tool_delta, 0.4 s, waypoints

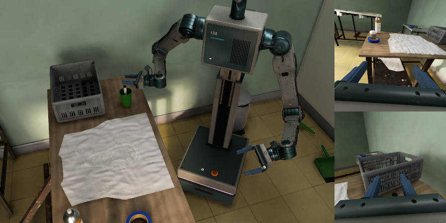R -241 1098 1469, -98 9 20, 20 -4 98, 46. L 356 1142 894, -95 27 -13, -15 -4 99, 110. Camera 1298, 0 68 74, 100 0 0

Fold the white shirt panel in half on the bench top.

R477471468510465488500 L504509580486481507494
